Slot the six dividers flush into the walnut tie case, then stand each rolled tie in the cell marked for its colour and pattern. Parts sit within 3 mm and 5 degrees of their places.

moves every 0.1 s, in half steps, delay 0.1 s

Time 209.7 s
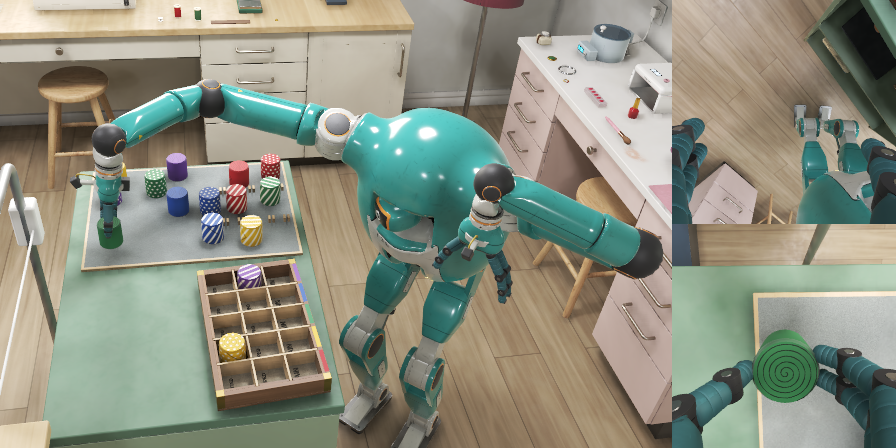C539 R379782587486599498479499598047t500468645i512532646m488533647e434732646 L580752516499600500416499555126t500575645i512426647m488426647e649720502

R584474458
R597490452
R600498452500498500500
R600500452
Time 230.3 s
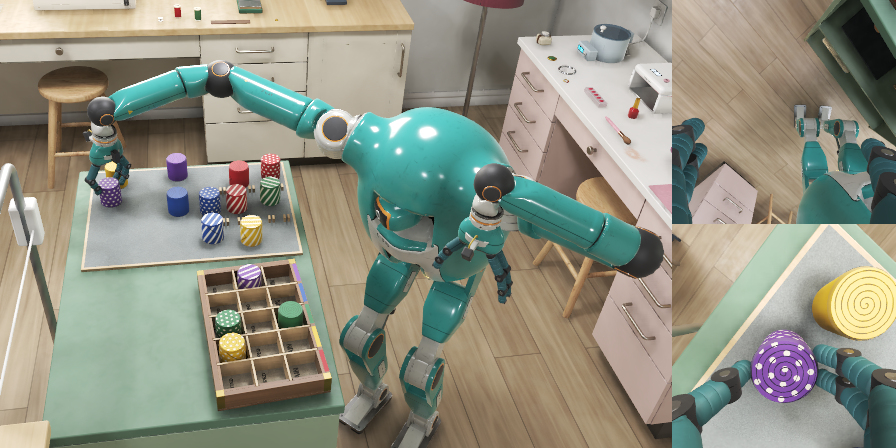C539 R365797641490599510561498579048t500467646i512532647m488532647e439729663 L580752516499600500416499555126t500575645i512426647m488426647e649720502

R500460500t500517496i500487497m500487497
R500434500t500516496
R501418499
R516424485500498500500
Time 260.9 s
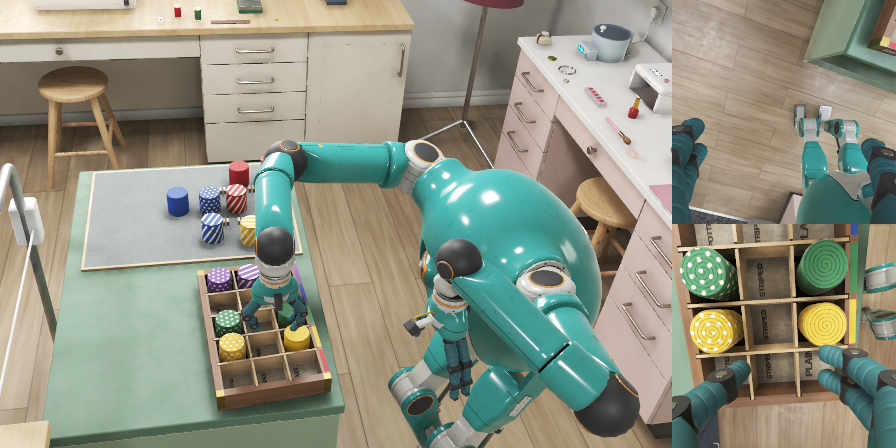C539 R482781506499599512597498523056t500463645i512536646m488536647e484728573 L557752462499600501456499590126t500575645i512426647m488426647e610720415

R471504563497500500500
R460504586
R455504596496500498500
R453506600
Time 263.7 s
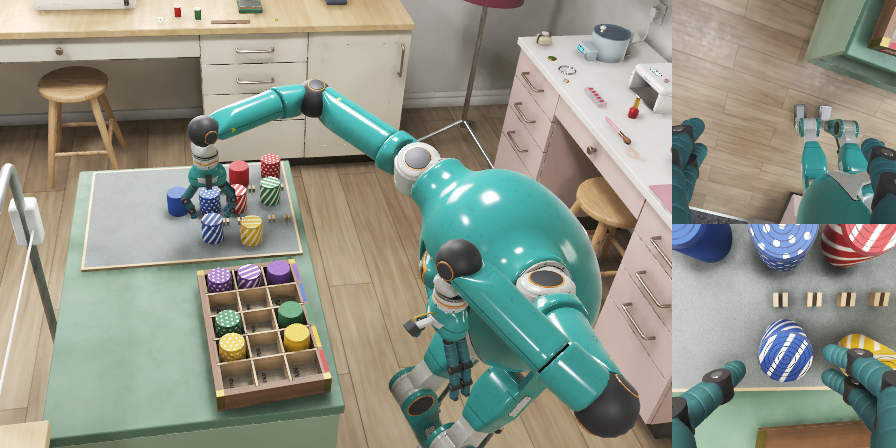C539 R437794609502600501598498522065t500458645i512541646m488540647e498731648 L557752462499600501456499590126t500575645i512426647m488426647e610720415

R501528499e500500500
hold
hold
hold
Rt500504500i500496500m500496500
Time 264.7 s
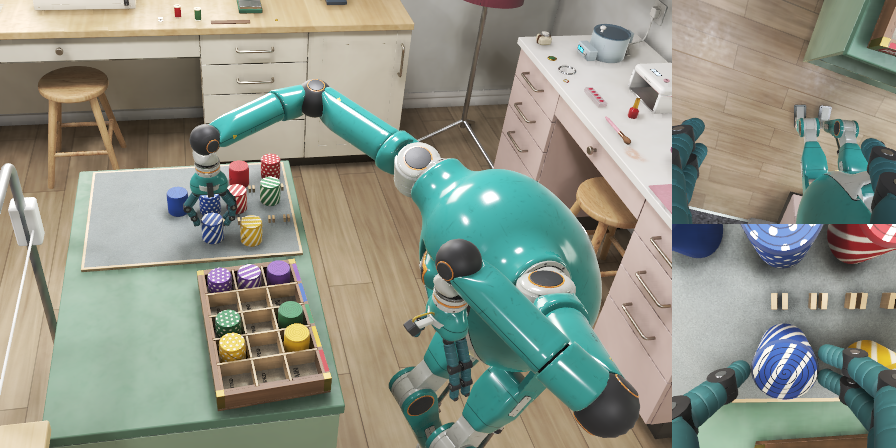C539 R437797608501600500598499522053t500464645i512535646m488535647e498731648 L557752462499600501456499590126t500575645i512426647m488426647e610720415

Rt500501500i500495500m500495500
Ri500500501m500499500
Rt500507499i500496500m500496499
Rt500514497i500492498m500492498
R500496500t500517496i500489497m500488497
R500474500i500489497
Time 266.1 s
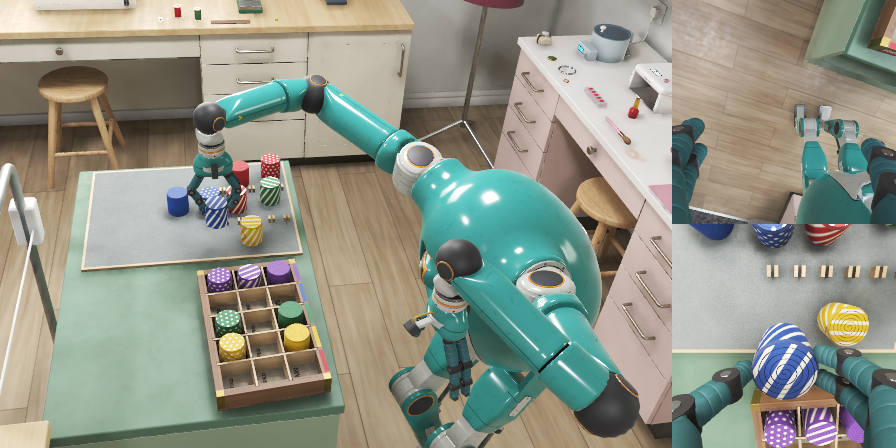C539 R444777595501600501597498523047t500467645i512532646m488532647e496727645 L557752462499600501456499590126t500575645i512426647m488426647e610720415

R551500404
R549500406e473494456
R548500407500498500500
R549498409
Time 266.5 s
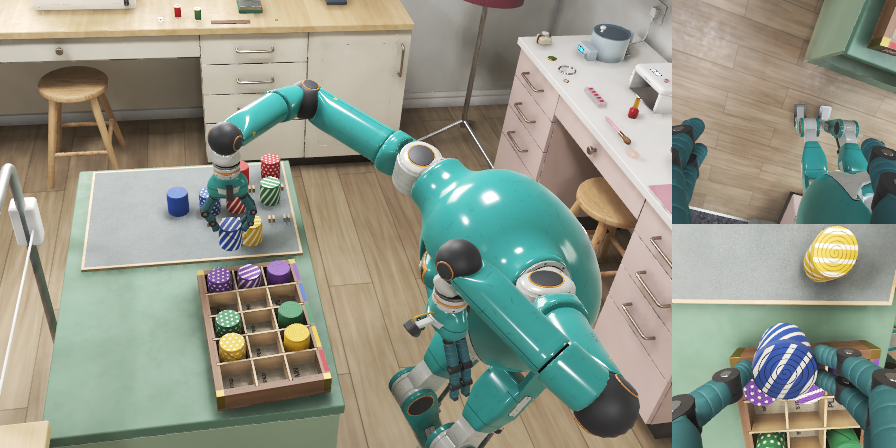C539 R454777574501600501597499524047t500467645i512532646m488532647e490726636 L557752462499600501456499590126t500575645i512426647m488426647e610720415

R549500409499498499500
R549500409
R547502413
R537510431
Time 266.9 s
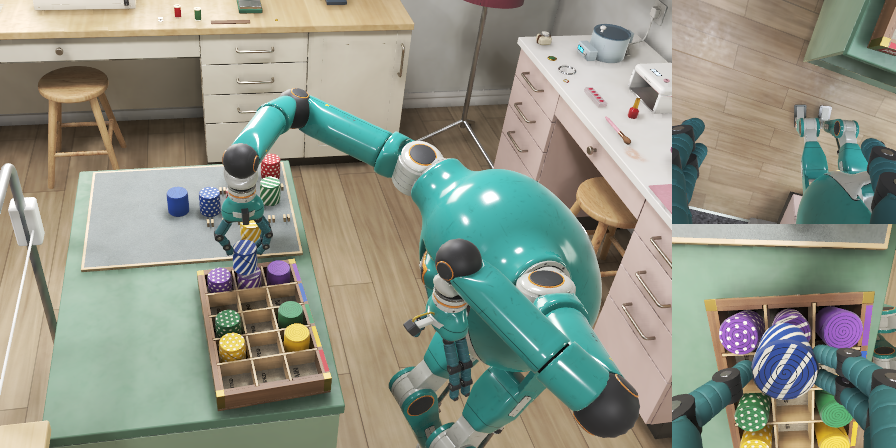C539 R465777554501600501597499525047t500467645i512532646m488532647e484727623 L557752462499600500456499590126t500575645i512426647m488426647e610720415

R525518453500498500500
R514516476
R505506493
R500500500499500499500
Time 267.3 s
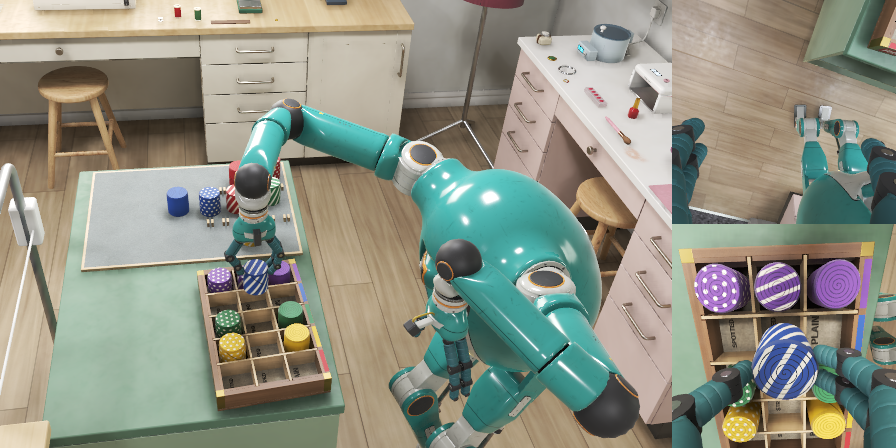C539 R469780545501600501597499526047t500467645i512532646m488532647e482728618 L557752462499600501456499590126t500575645i512426647m488426647e610720415

hold
R499504501
R496522498499502501500
R494542497e499510499
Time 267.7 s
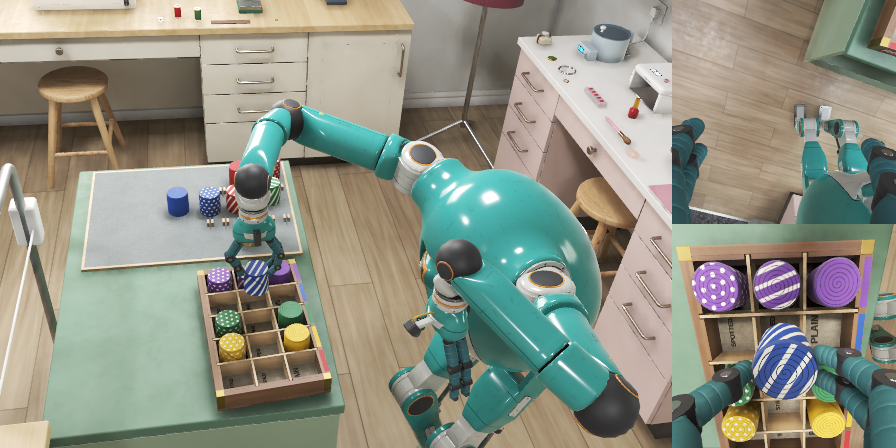C539 R469780545501600500597499526047t500467645i512532646m488532647e482729618 L557752462499600501456499590126t500575645i512426647m488426647e610720415

R496550498
R497550500
R500548500
R500542500
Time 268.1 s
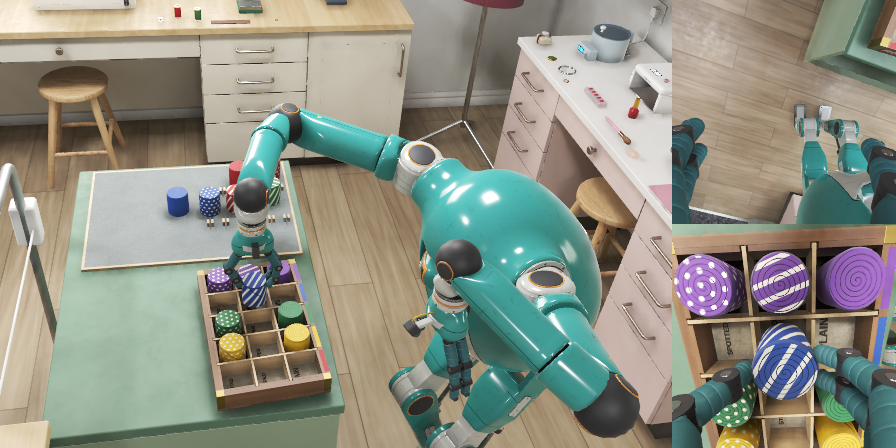C539 R468791545501600500597499525047t500467645i512532646m488532647e482733618 L557752462499600501456499590126t500575645i512426647m488426647e610720415

R500534500
R500524500
R500514500
hold
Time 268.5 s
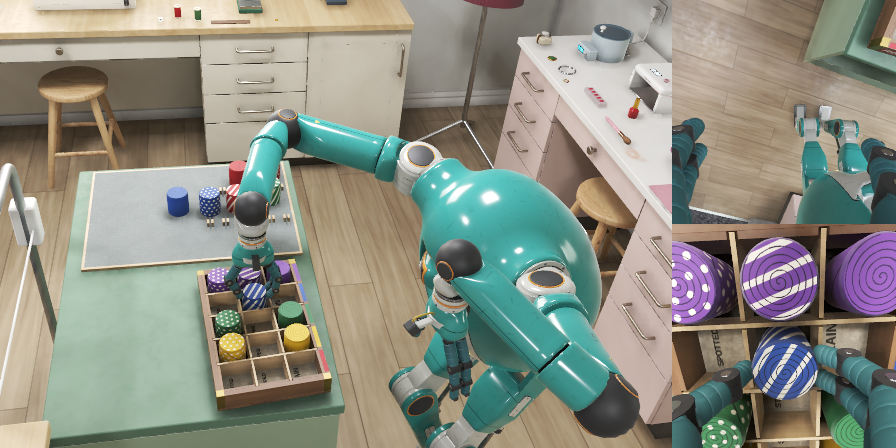C539 R468798545501600500597499525047t500467645i512531646m488532647e481736618 L557752462499600501456499590126t500575645i512426647m488426647e610720415

hold
Rt500508499i500494499m500494499
Rt500501500i500499500m500499500
Rt500499500i500502500m500501500
Rt500497500i500503500m500503500
Rt500497500i500504500m500504500
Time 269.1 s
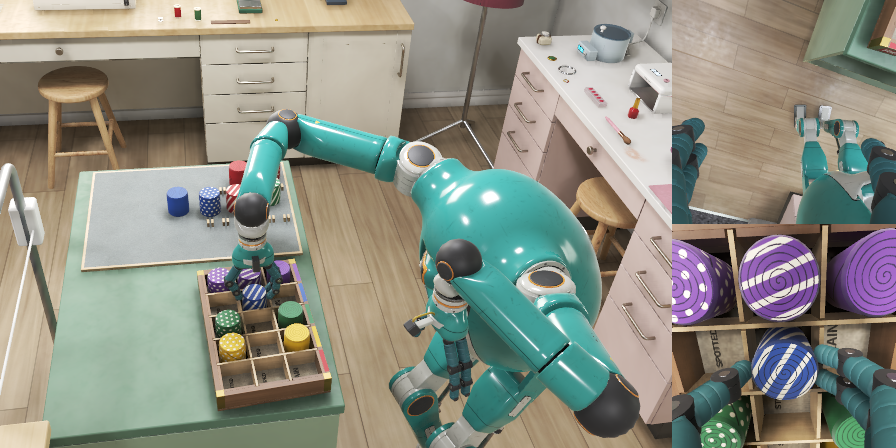C539 R468798545501600500597499525051t500465645i512534647m488534647e481736618 L557752462499600501456499590126t500575645i512426647m488426647e610720415

Rm500503500
R500500500501500501500
hold
R500482500
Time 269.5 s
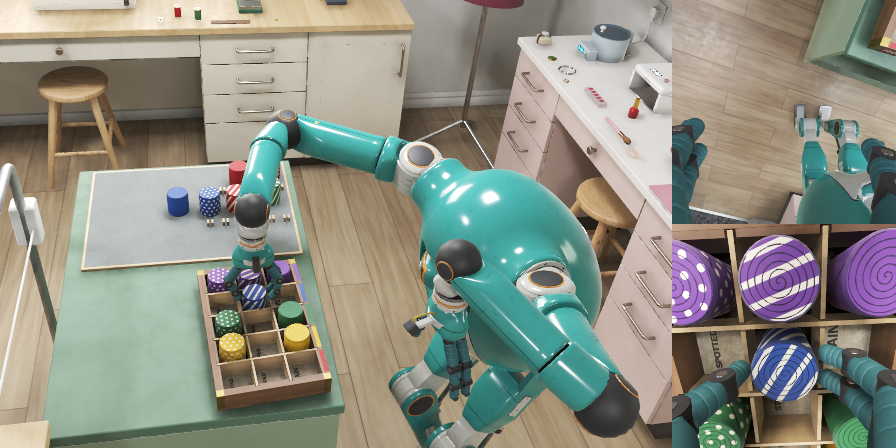C539 R468798545500600500597499525056t500463646i512536647m488536647e481736618 L557752462499600501456499590126t500575645i512426647m488426647e610720415

R500452500
R496438520500494500500
R492448553500484500500
R490468583500474500500
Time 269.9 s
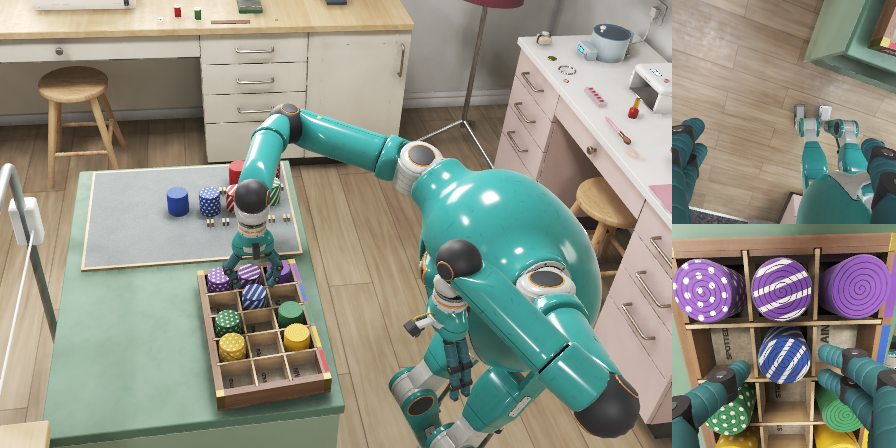C539 R468787550500600500595500530056t500463646i512536647m488536647e483731623 L557752462499600501456499590126t500575645i512426647m488426647e610720415

R488488599501470499500
R489500603501468499500
R487502604501466499500e549484580
R487502604501466499500
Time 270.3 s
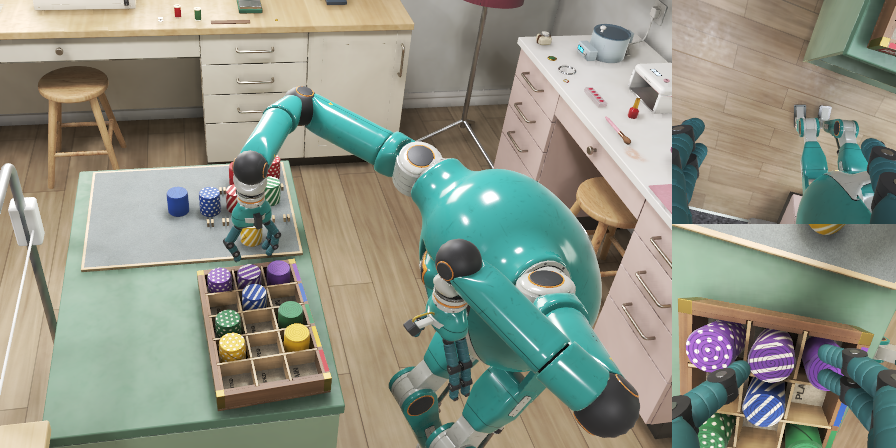C539 R465786572501600501586499552056t500463646i512536647m488536647e493729640 L557752462499600501456499590126t500575645i512426647m488426647e610720415

R487502604500466500500
R486504603500466500500
R486502603501468499500
R488502593501470499500
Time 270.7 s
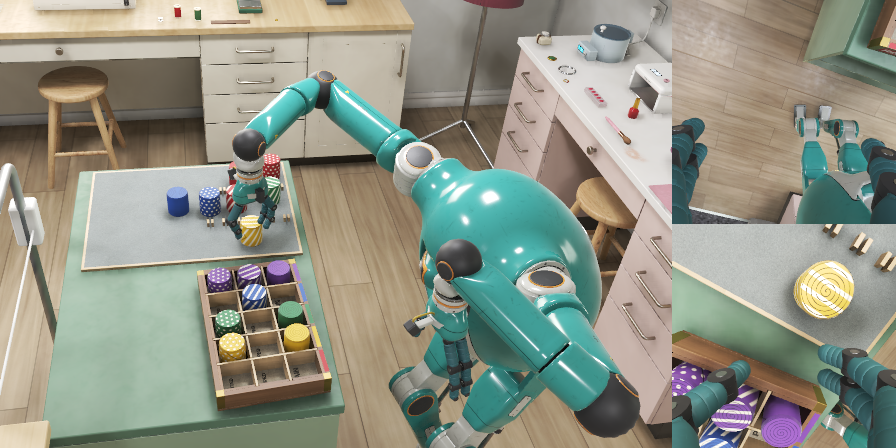C539 R463786594501600501570499571056t500463646i512536647m488536647e505726654 L557752462499600501456499590126t500575645i512426647m488426647e610720415

R490502577500474500500
R494502552500482500500
R496500525
hold
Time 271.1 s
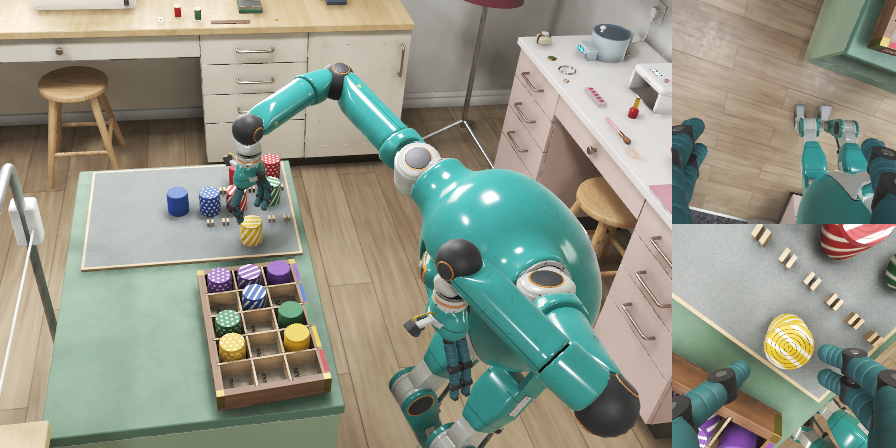C539 R461787606501600501560499580056t500463646i512536647m488536647e512724659 L557752462499600501456499590126t500575645i512426647m488426647e610720415

hold
hold
R500522503t500495500i500505500m500505500
R501544507
R500552506
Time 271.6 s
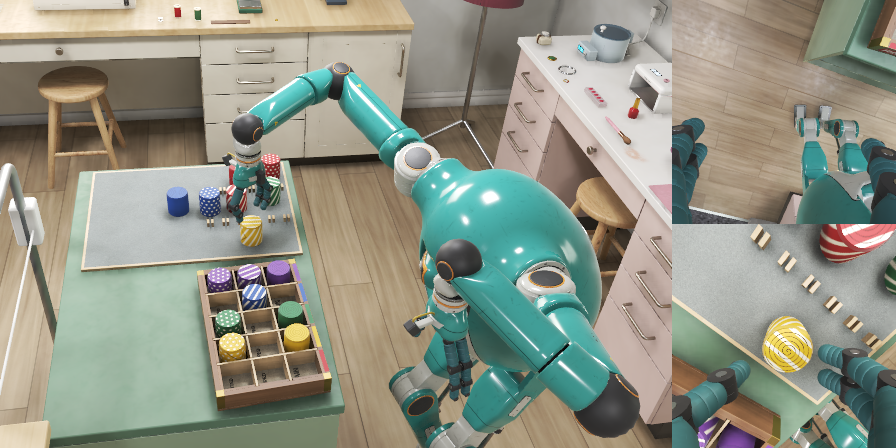C539 R461790607501600501560498580060t500461646i512538647m488538647e512724660 L557752462499600501456499590126t500575645i512426647m488426647e610720415

R500544503
R500526500
hold
hold
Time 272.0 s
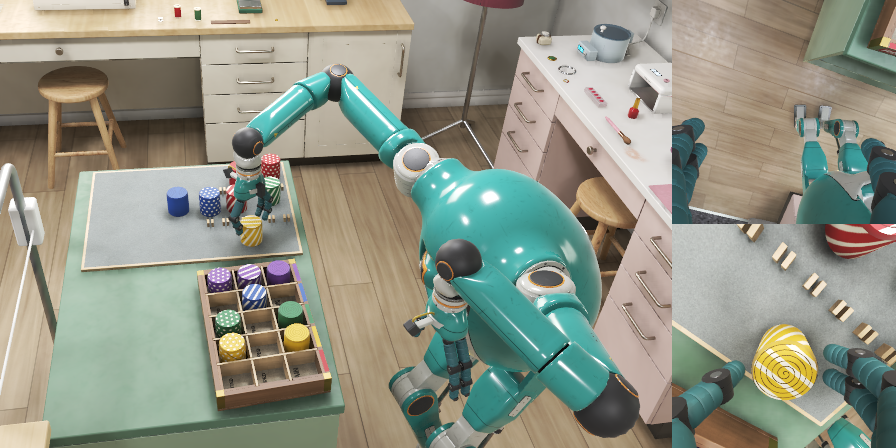C539 R461797607501600501560498580065t500458645i512541646m488541647e511725659 L557752462499600501456499590126t500575645i512426647m488426647e610720415

hold
Rt500505500i500495500m500495500
hold
Rt500505500i500495500m500495500
Rt500505500i500495500m500495500
Rt500505500i500495500m500495500
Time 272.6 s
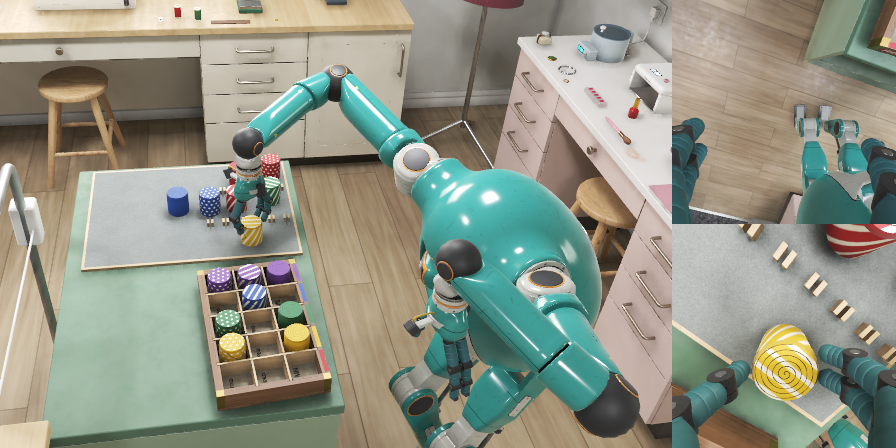C539 R461797607501600501560498580053t500465646i512535647m488535647e511725659 L557752462499600501456499590126t500575645i512426647m488426647e610720415

Rt500505500i500495500m500495500
Rt500505500i500495500m500495500
Rt500503500i500498500m500498500
Rt500509498i500494499m500494499
R500502500t500515496i500490498m500489498
R500486500t500516495i500488497m500488497
R500458500t500516496i500487497m500486497
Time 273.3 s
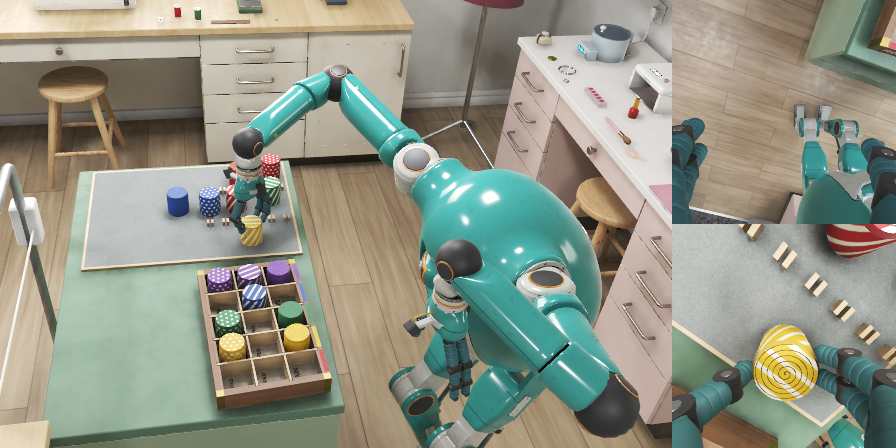C539 R461796607501600501560498580047t500468645i512532647m488533647e511725659 L557752462499600501456499590126t500575645i512426647m488426647e610720415

R500432500
R500416500
R504424478500498500500
R511446441500494500500
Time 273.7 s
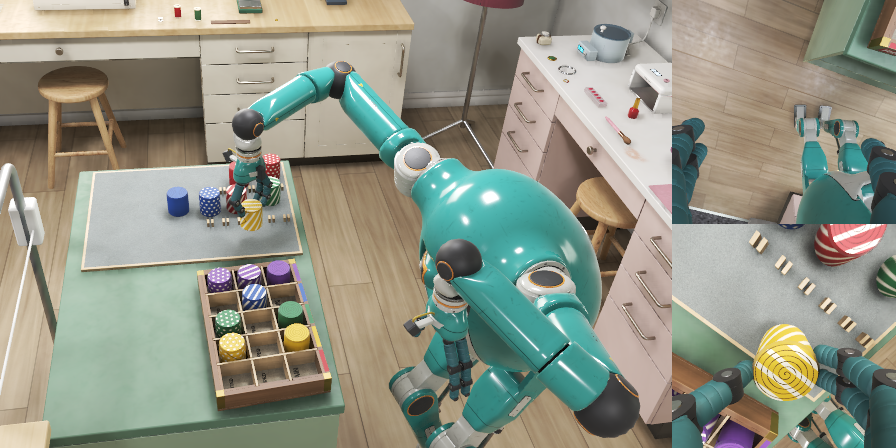C539 R462780606501600501560499580047t500468645i512532646m488533647e512723659 L557752462499600501456499590126t500575645i512426647m488426647e610720415

R515470410501490499500
R517488397501488499500e441508448
R518498393500488500500e440504438
R518498393499488501500
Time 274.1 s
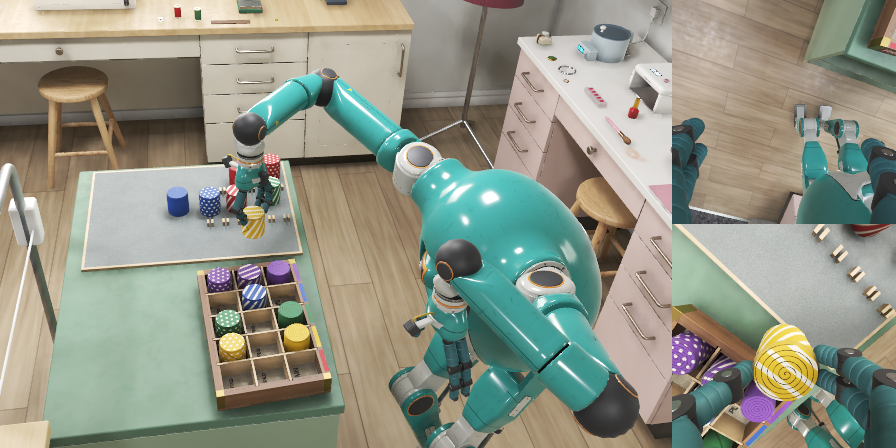C539 R465777585501600502553498585047t500468645i512532646m488533647e500725649 L557752462499600500456499590126t500575645i512426647m488426647e610720415

R518500393500488500500
R518500393500488500500
R520500392499488499500
R518500393499488499500
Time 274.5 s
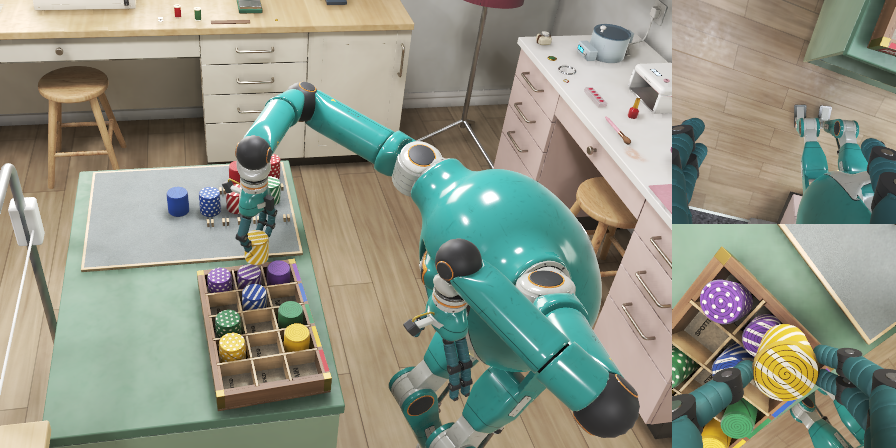C539 R469777562501600502545498589047t500468645i512532646m488533647e488728632 L557752462499600500456499590126t500575645i512426647m488426647e610720415

R518500393499488501500
R520500392499488501500e470500400
R520500392500488500500e477498399
R518500393500488500500e484500397
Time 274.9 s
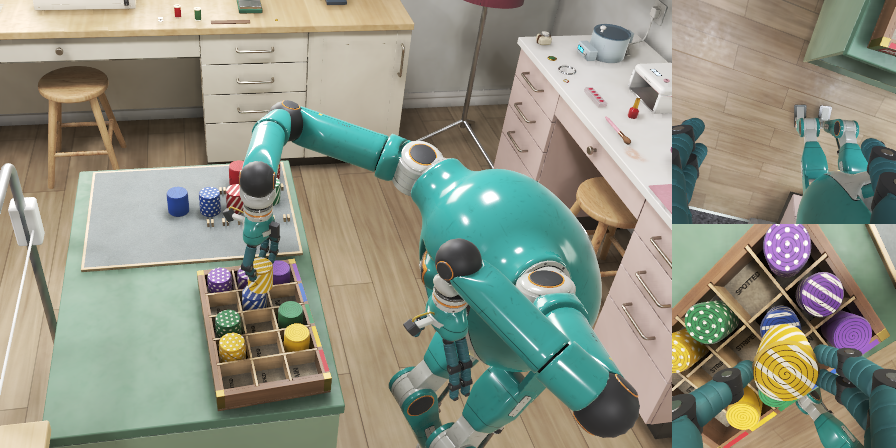C539 R473777538501600502537498593047t500468645i512532646m488533647e481728610 L557752462499600500456499590126t500575645i512426647m488426647e610720415

R518500393497488500500e491502399
R518500396497488500500
R515506410499490501500
R511520433500492500500
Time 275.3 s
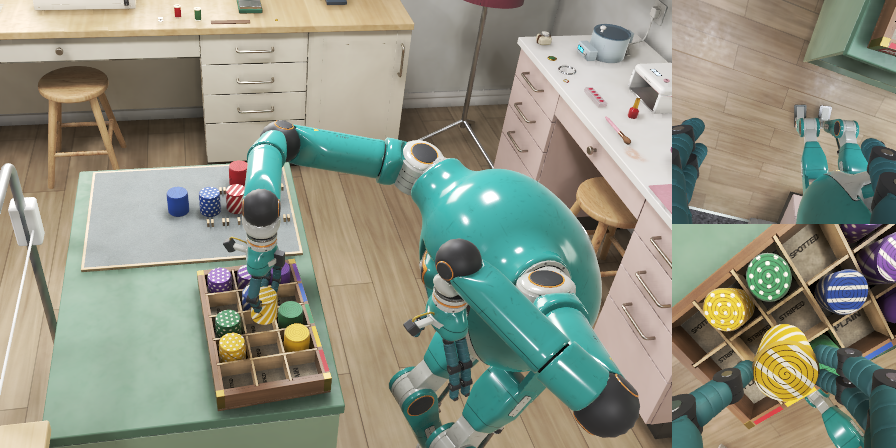C539 R476777517501600502529498596047t500468645i512532646m488533647e480729589 L557752462499600500456499590126t500575645i512426647m488426647e610720415

R509520459
R504510483
R500502497499500501500
hold
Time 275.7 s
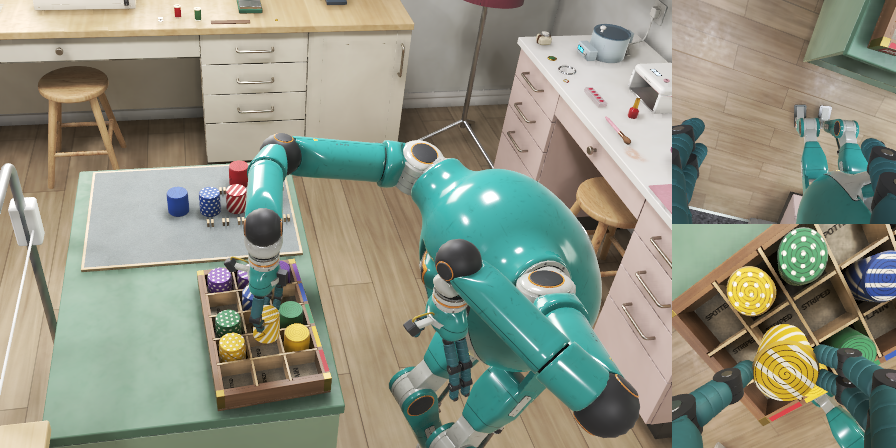C539 R477780511501600502527498596047t500468645i512532646m488533647e481730584 L557752462499600501456499590126t500575645i512426647m488426647e610720415

hold
hold
R499522501
R496544501
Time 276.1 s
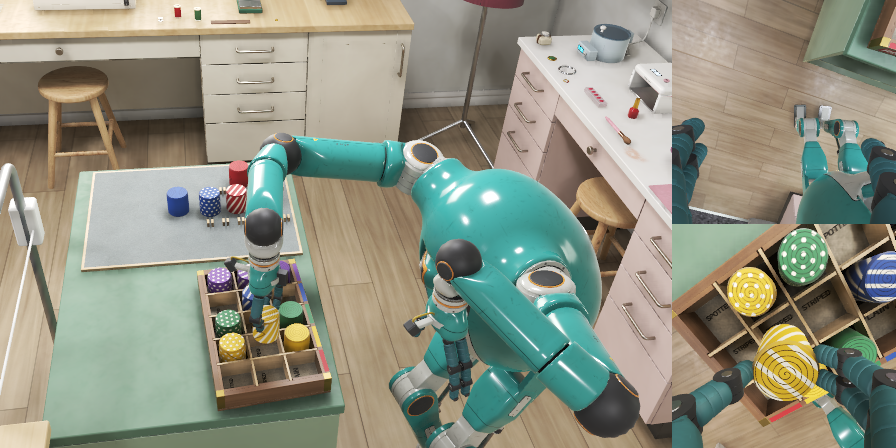C539 R477781511500600502527498596047t500468645i512532646m488533647e480731584 L557752462499600501456499590126t500575645i512426647m488426647e610720415

R497554500501500499500
R499550499
R500546500
R500540500
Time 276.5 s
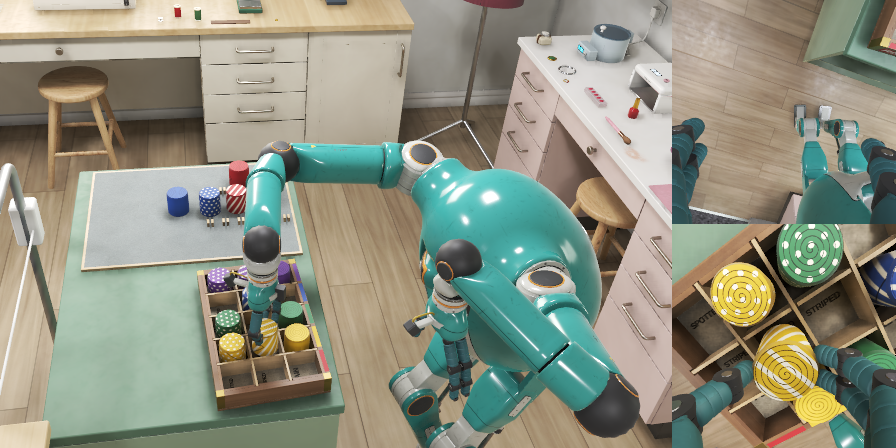C539 R476792511501600502527498596047t500468645i512532646m488533647e480737584 L557752462499600501456499590126t500575645i512426647m488426647e610720415

R500534500
R501524499
R500512500
R500504500
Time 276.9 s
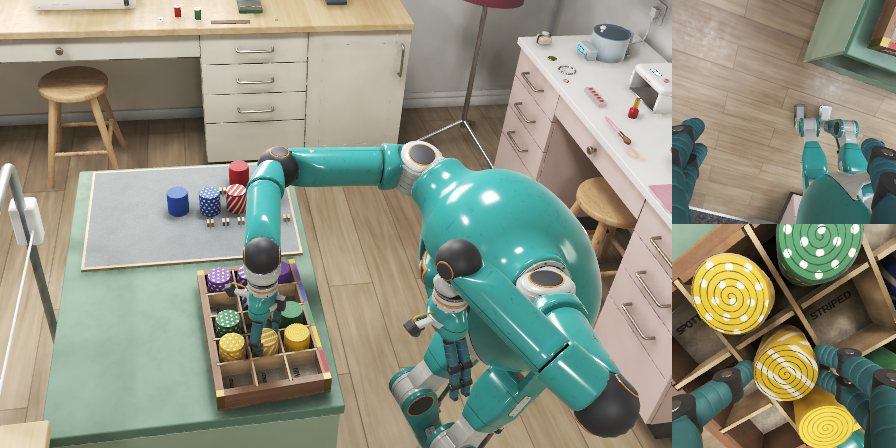C539 R477798511501600502527498596047t500468645i512532646m488533647e479740584 L557752462499600501456499590126t500575645i512426647m488426647e610720415

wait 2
Rt500508499i500494499m500493499
Rt500499500i500500501m500500501
Rt500499500i500502500m500502500
Rt500498500i500503500m500503500
Rt500497500i500503500m500503500
Ri500502500m500502500
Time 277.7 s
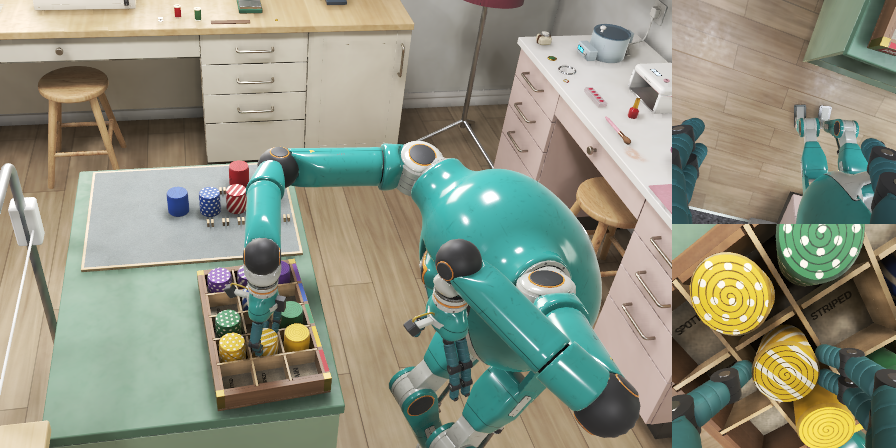C539 R476798511501600502527498596054t500465645i512535647m488536647e479740584 L557752462499600501456499590126t500575645i512426647m488426647e610720415

hold
R500500500
R500484500t500499500
R499452501
R495436521500502500500
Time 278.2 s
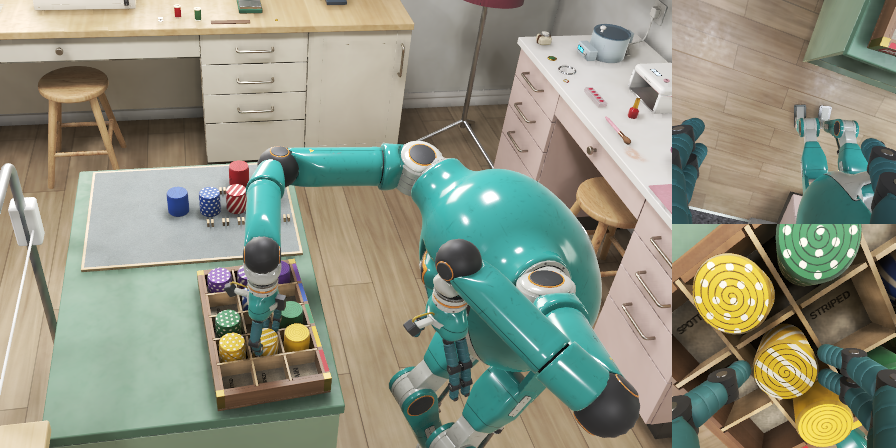C539 R476793511501600502527498596056t500463645i512536647m488537647e480738584 L557752462499600501456499590126t500575645i512426647m488426647e610720415

R489444553500504500500
R483466581500506500500
R478486597500508500500e499486593
R476498604500510500500e504492599
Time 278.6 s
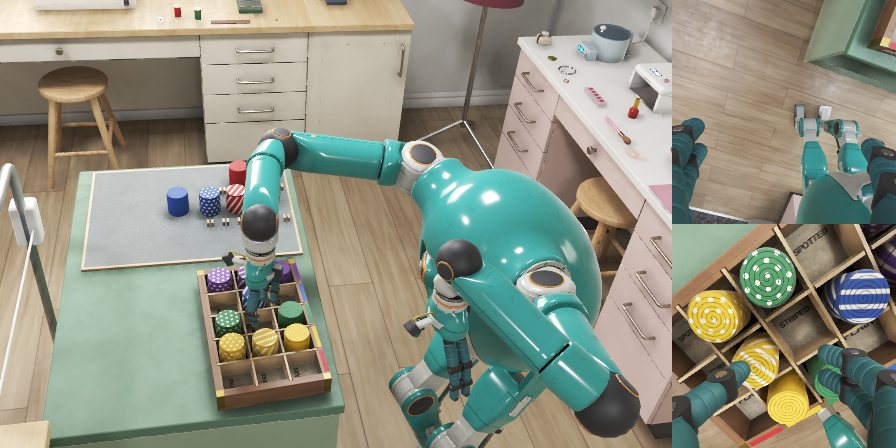C539 R473785527501600502531498595056t500463645i512536647m488537647e479733599 L557752462499600501456499590126t500575645i512426647m488426647e610720415

R477502605500508500500e511492601
R476502604501508499500
R475502605501508499500
R475500605500510500500
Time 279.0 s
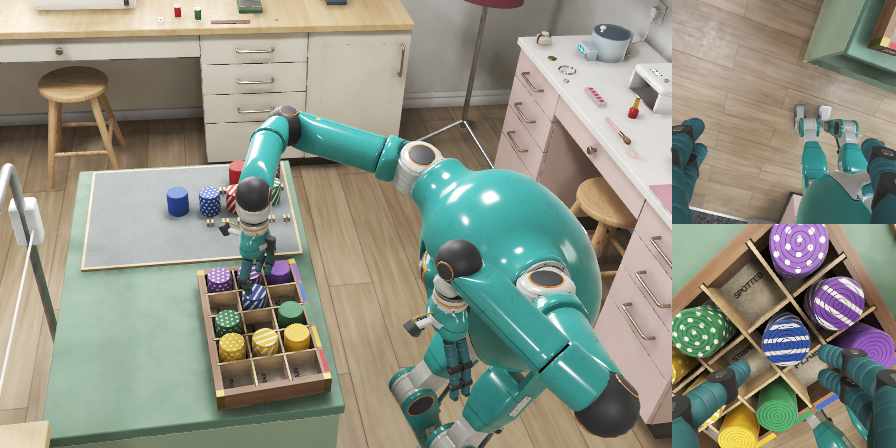C539 R468786549501600502537498593056t500463645i512536647m488537647e483732621 L557752462499600501456499590126t500575645i512426647m488426647e610720415

R477502605500510500500
R477500605501508499500
R476500604501508499500
R476502604501508501500
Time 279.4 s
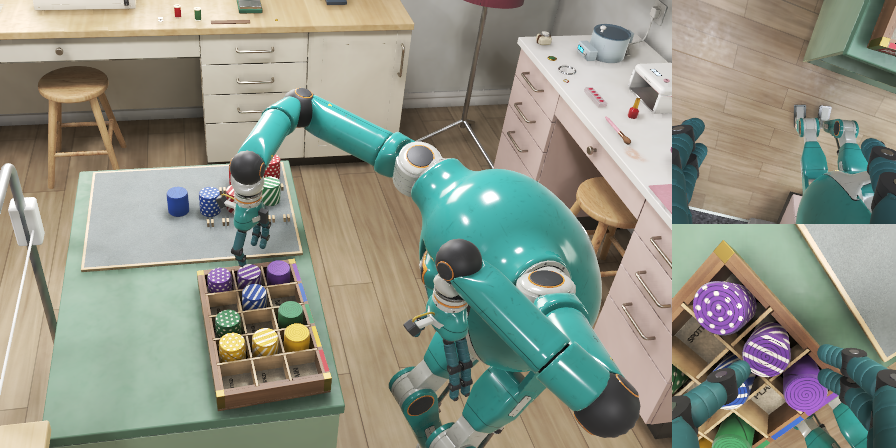C539 R463786572501600501544498590056t500463645i512536647m488537647e492730640 L557752462499600501456499590126t500575645i512426647m488426647e610720415

R476502604501508501500
R476502604500508500500
R476502604500510500500
R477500605500510500500
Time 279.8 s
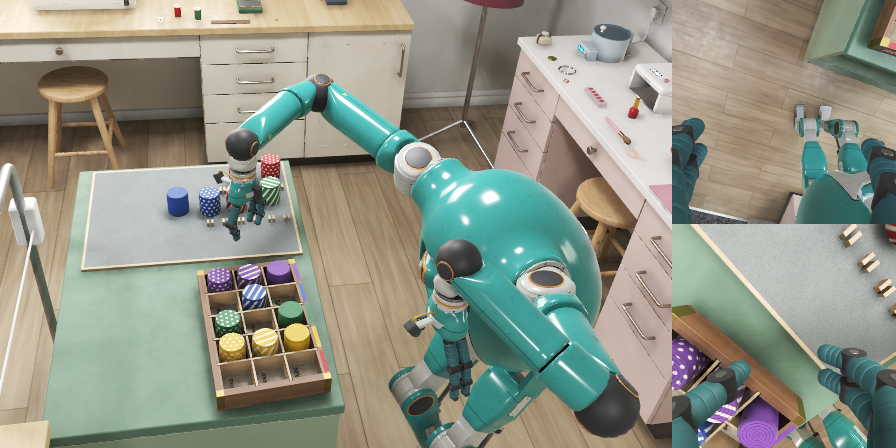C539 R459786595501600501550498587056t500463645i512536647m488537647e503727653 L557752462499600501456499590126t500575645i512426647m488426647e610720415

R476500604500508500500
R476502604500508500500
R476502604503508500500
R477502602501508501500
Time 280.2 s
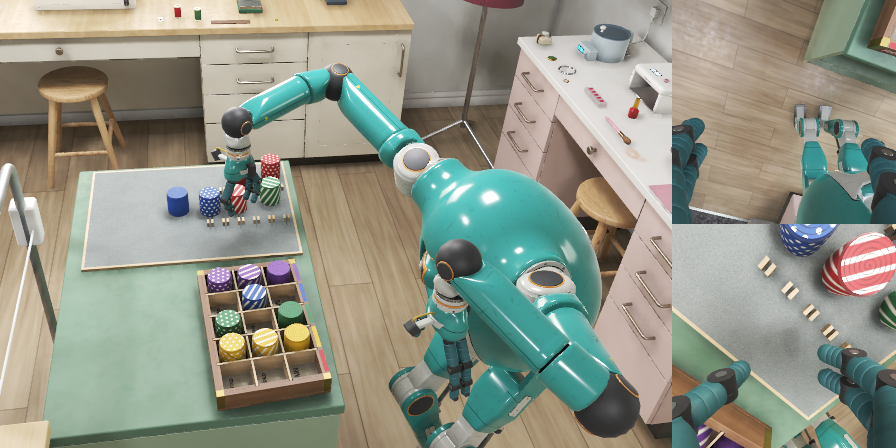C539 R454786617501600501555498584056t500463645i512536647m488537647e513724660 L557752462499600501456499590126t500575645i512426647m488426647e610720415

R477502602500510500500
R479500595500508500500
R483500579501506501500
R488500552
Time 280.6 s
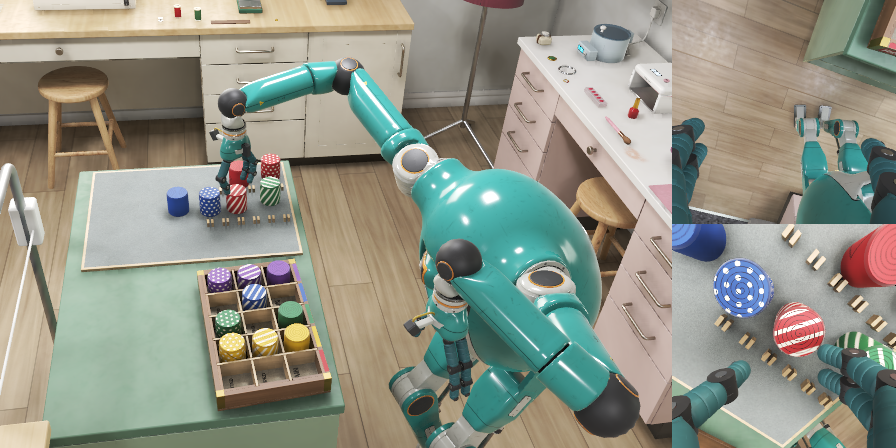C539 R450786637501600501559499580056t500463645i512536647m488537647e518722663 L557752462499600501456499590126t500575645i512426647m488426647e610720415

R495500524500502500500
hold
hold
hold
R499522496t500495500i500505500m500504500
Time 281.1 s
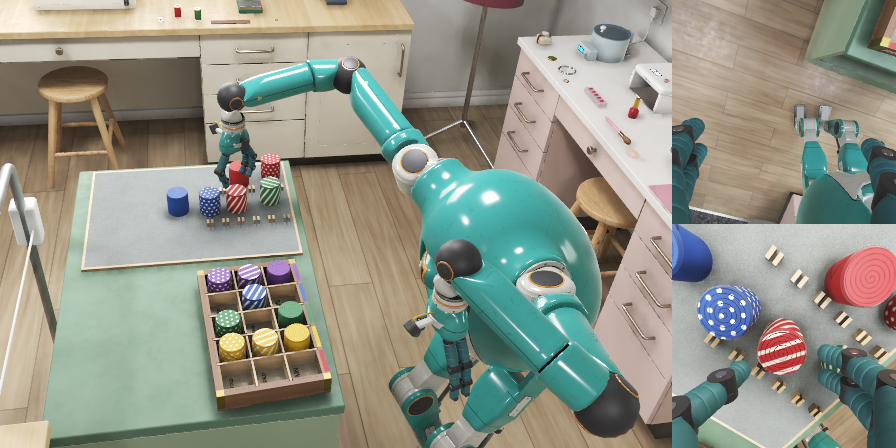C539 R449787641501600501560499580056t500463645i512536647m488537647e519722663 L557752462499600501456499590126t500575645i512426647m488426647e610720415

R500544494
R499552496
R499544499
R500528500
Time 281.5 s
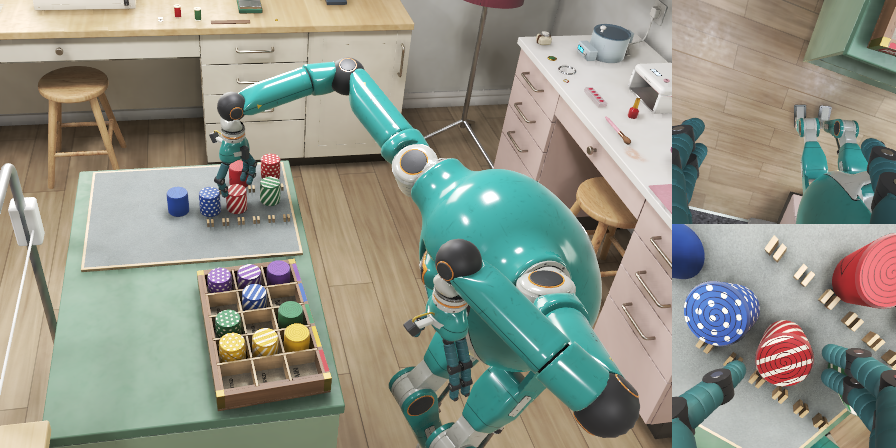C539 R449795640501600501560499580064t500458645i512540647m488540647e517723663 L557752462499600501456499590126t500575645i512426647m488426647e610720415

hold
hold
hold
Rt500505500i500495500m500495500
hold
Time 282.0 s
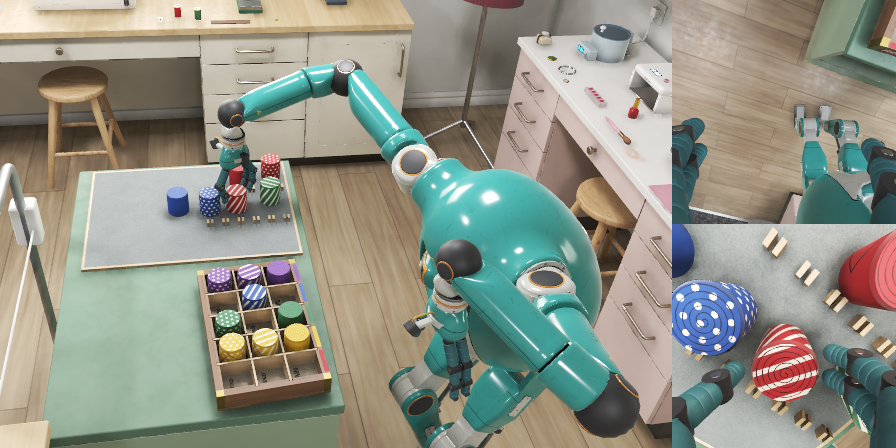C539 R449797640501600501560499580065t500458645i512541647m488540647e517723663 L557752462499600501456499590126t500575645i512426647m488426647e610720415

Rt500505500i500495500m500495500
Rt500505500i500495500m500495500
Rt500505500i500495500m500495500
Rt500505500i500495500m500495500
Rt500501500i500495500m500499500
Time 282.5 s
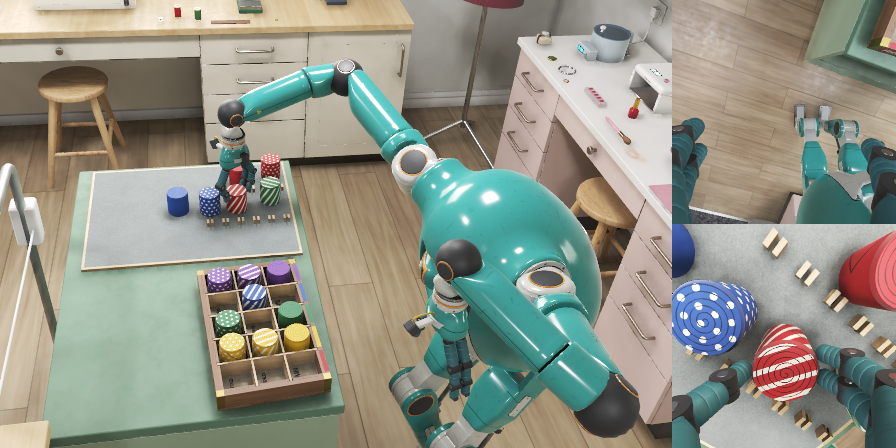C539 R449797640501600501560499580050t500466646i512532647m488533647e517723663 L557752462499600501456499590126t500575645i512426647m488426647e610720415

Rt500503499i500498499m500497499
Rt500509498i500494498m500493498
Rt500515497i500490498m500489498
R500484500t500516496i500489498m500488497
R500456500t500516496i500488498m500487497
R500430500t500516496
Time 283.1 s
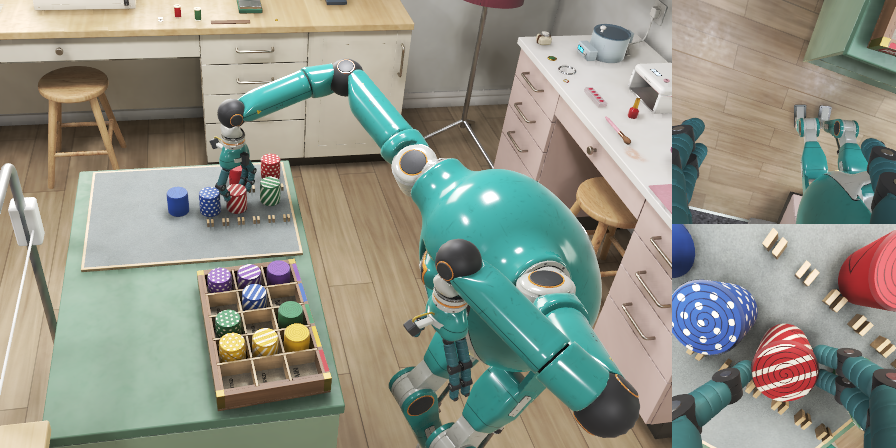C539 R449795640501600501560499580047t500467645i512532646m488532646e518723663 L557752462499600501456499590126t500575645i512426647m488426647e610720415

R501414499
R505422476501502499500
R514448438
R521474407500502500500
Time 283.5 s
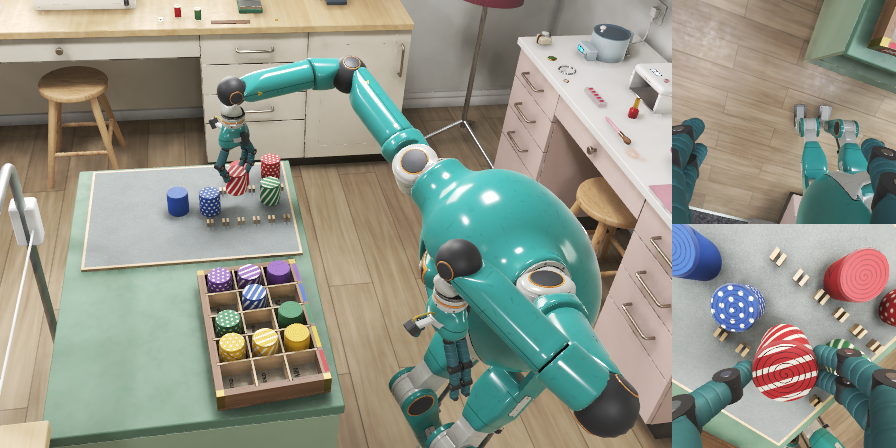C539 R450779636501600501561498579047t500468645i512531646m488532646e517721663 L557752462499600501456499590126t500575645i512426647m488426647e610720415

R525490395500504500500
R526498392
R524500391500504500500
R524500391
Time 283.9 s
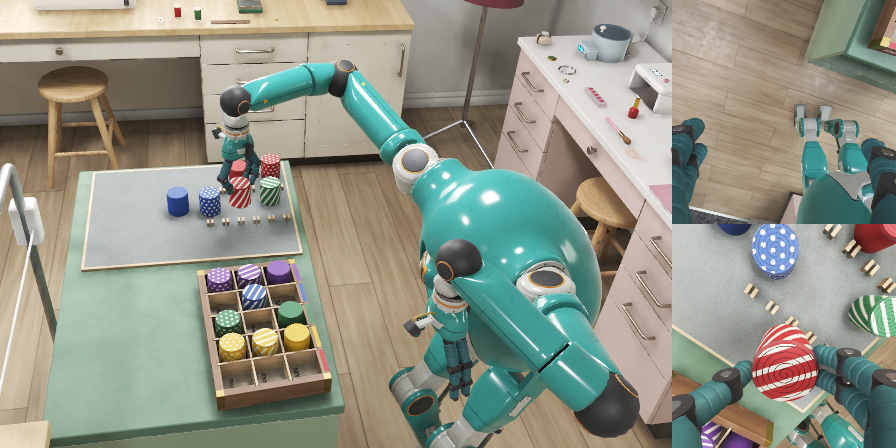C539 R455777614501600502562498578047t500468645i512531646m488532646e510724658 L557752462499600501456499590126t500575645i512426647m488426647e610720415

R524500391499502499500e449516460
R524500391499504499500
R526498392
R526500392499504499500
